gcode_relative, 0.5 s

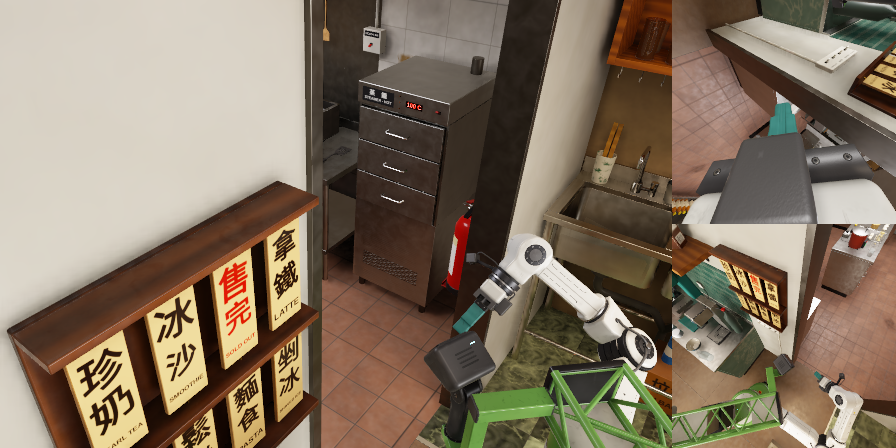R 661 123 1311, -22 68 -70, -63 44 63, 0. Camera -212 537 2175, 83 -12 -54, -14 -99 2

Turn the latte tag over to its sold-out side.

G91 G1 X-27.5 Y53.8 Z0.3 A18.7 B2.5 C9.0 S0.0
